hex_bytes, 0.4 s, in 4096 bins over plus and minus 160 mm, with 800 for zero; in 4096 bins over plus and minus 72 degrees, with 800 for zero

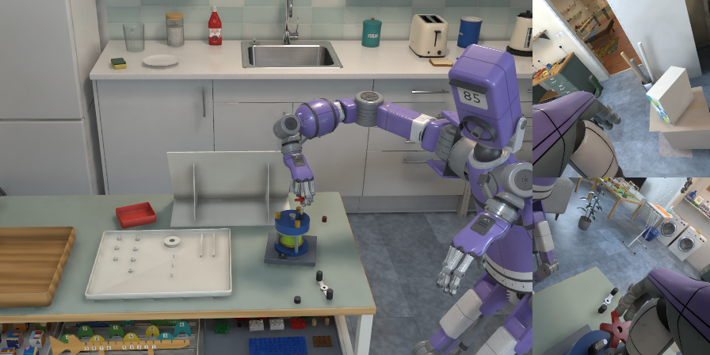R 127 962 1693, 0 100 -2, 37 -2 -93, 42, tips 15 19 124, 23 75 125, 7 77 125, -10 42 56. L 413 771 1051, 0 100 0, 83 0 56, 96, tips 15 12 123, 21 -106 124, 4 -106 125, -13 -107 122. Base. Camera 1169, 1 47 88, 100 -2 0

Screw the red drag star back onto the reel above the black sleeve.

8077E27FB7F88027E2B68800800800800800800800800800800800800800800800800800800000800800800800800800800800800800800800800800800
